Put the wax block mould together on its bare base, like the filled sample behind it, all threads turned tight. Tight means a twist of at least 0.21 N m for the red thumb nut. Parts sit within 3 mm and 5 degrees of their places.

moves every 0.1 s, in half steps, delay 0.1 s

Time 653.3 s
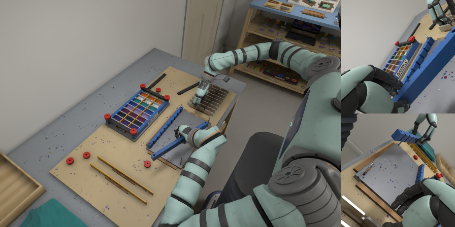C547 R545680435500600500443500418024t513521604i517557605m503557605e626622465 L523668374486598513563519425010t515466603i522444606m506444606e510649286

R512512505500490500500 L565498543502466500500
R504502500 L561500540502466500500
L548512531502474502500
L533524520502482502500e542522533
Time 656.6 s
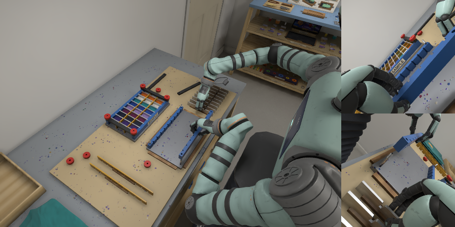C547 R546688436500600500447500415009t513529604i520550605m505549605e626626464 L537673384482598511581521445010t515466603i522444606m506444606e530665306

Rt500504500i500495500m500495500
Rt500504500i500495500m500495500
Rt500499500i500495500m500499500
Rt500502499i500499500m500498499
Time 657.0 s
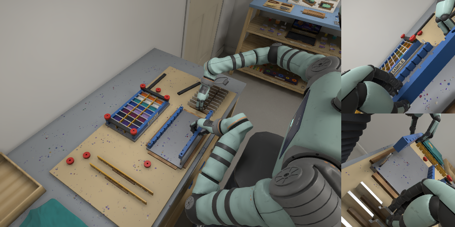C547 R546688436500600500447500415002t513530605i520545606m506545606e626626464 L537673384482598511581521445010t515466603i522444606m506444606e530665306

Rt501507498i499499499m499497498
Rt501512496i499497498m499495497
Rt501512496i499496498m499494497
Ri499495498
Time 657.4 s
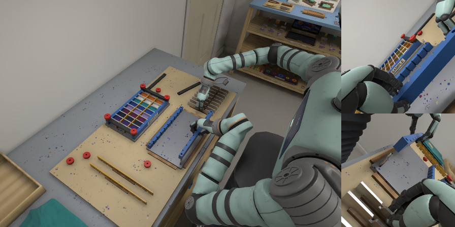C547 R546688436500600500447500415000t513533604i520545605m505545606e626626464 L537673384482598511581521445010t515466603i522444606m506444606e530665306

hold
hold
L502502496498498502500
L504506496496498506500
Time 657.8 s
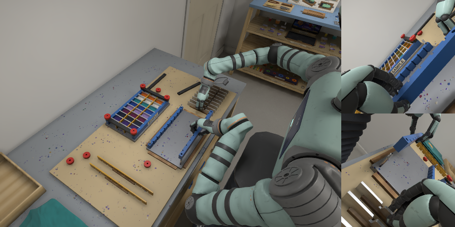C547 R546688436500600500447500415000t513533604i520545605m505545606e626626464 L537673384482598510581521446010t515466603i522444606m506444606e531665307

L504504496
L504504496
L502504496
L500504498
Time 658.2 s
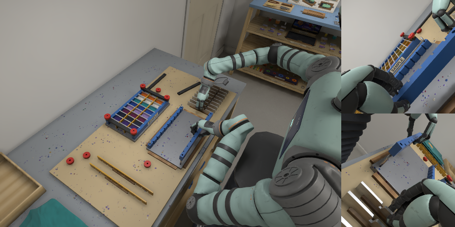C547 R546688436500600500447500415000t513533604i520545605m505545606e626626464 L537675384480598509581522445010t515466603i522444606m506444606e531666306

L500504498
L500502496
hold
L502498498
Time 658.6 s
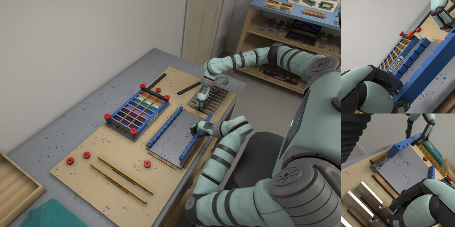C547 R546688436500600500447500415000t513533604i520545605m505545606e626626464 L537676384480598509581522446010t515466603i522444606m506444606e530666306

hold
hold
L500510498
L500526498498500498500
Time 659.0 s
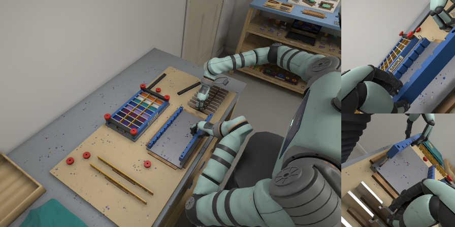C547 R546688436500600500447500415000t513533604i520545605m505545606e626626464 L537679384480598509581521445010t515466603i522444606m506444606e530665305

L502532498e484492495
L502532496e482490495
L502524496
L502516496
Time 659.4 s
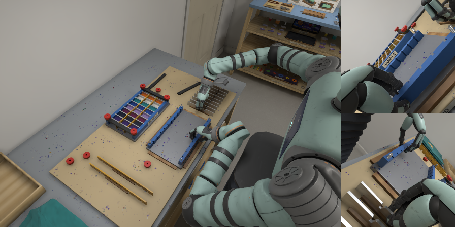C547 R546688436500600500447500415000t513533604i520545605m505545606e626626464 L537685384481598508581521445010t515466603i522444606m506444606e527664304

hold
hold
hold
Lt500506500i496502499m497500499
Lt499511500i495501499m495500499
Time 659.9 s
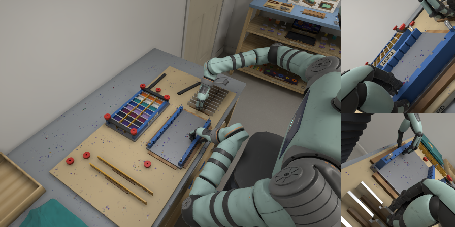C547 R546688436500600500447500415000t513533604i520545605m505545606e626626464 L537686384481598508581520445011t515466602i521443606m505443606e527664304

Lt499515500i495502499
L502498496t500507501i495503499m496502499
Lt500498500i496504499m499503499
Lt500494500i499505500m502504499
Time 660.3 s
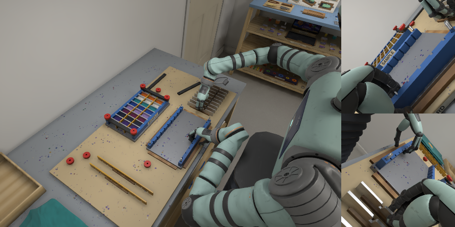C547 R546688436500600500447500415000t513533604i520545605m505545606e626626464 L538686384481598508581520445022t514477603i515443605m500442605e527664304

Li503505500m505504499
Lt500497500i505505500m505505499
Lm504505499
L504498498i504505499m503505500
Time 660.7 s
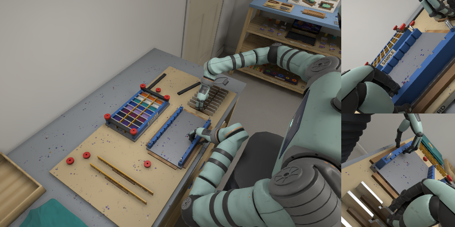C547 R546688436500600500447500415000t513533604i520545605m505545605e626626464 L537686384481598508581521445015t514472603i517444606m505444605e527664304

Li503504498m501504500
Lm498503500
Li500502498m498502499
Li499501500m500501500
